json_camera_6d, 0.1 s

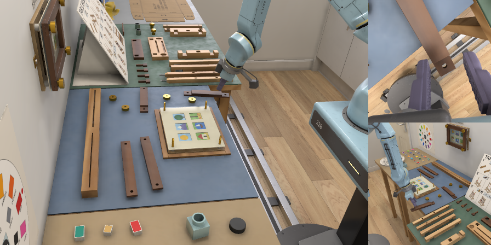R 122 -123 1243, -31 59 74, 30 -68 67, 35. Base. Camera 640, 6 -82 -56
{"arm": {"position": [0.122, -0.123, 1.243], "rotation": [-0.904, -0.426, -0.033, 0.297, -0.682, 0.668], "gripper": 0.035}, "base": [0.000, 0.000, 0.000]}

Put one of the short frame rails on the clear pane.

{"arm": {"position": [0.121, -0.122, 1.246], "rotation": [-0.972, -0.235, -0.018, 0.141, -0.642, 0.754], "gripper": 0.035}, "base": [0.000, 0.000, 0.000]}
